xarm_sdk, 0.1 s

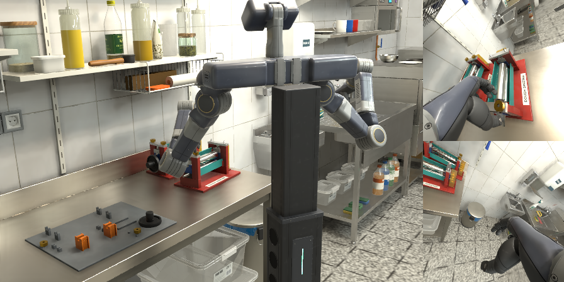R 282 -462 361, 0 0 -100, 100 1 0, 70, tips 15 4 124, 24 89 126, 6 89 125, -10 41 65, -22 39 59. L 521 140 210, 0 -1 -100, -90 44 0, 45, tips 15 -16 124, 23 -77 126, 6 -76 125, -10 -40 66, -21 -39 60. Base. Camera -1357 741 768, 91 -33 -26, -35 -94 -3
right.set_servo_cartesian([282.5, -462.3, 361.1, -180.0, -0.2, 90.4])
right.set_gripper_position(621)
right.move_thumb(14.8, 4.0, 124.5)
right.move_index(23.8, 88.9, 125.6)
right.move_middle(6.4, 89.4, 125.3)
right.move_ring(-9.9, 40.6, 65.5)
right.move_little(-21.7, 39.2, 59.1)
left.set_servo_cartesian([521.1, 139.8, 209.9, -179.8, -0.3, -116.2])
left.set_gripper_position(400)
left.move_thumb(15.2, -16.4, 124.3)
left.move_index(23.4, -76.6, 125.6)
left.move_middle(6.0, -76.4, 125.0)
left.move_ring(-9.9, -40.1, 65.8)
left.move_little(-21.4, -38.9, 59.6)
base.move(0.0, 0.0, 0.0)

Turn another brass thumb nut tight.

right.set_servo_cartesian([281.1, -462.0, 361.7, -180.0, -0.1, 90.3])
right.set_gripper_position(622)
right.move_thumb(14.7, 4.1, 124.5)
right.move_ring(-9.9, 40.5, 64.8)
right.move_little(-21.4, 39.2, 58.7)
left.set_servo_cartesian([514.9, 141.4, 209.4, -180.2, -0.4, -116.4])
left.move_thumb(15.3, -16.2, 124.3)
left.move_index(23.4, -76.3, 125.6)
left.move_middle(7.0, -76.8, 125.0)
left.move_ring(-9.9, -40.2, 66.0)
left.move_little(-21.2, -38.9, 59.6)
base.move(-0.3, 0.1, 0.0)
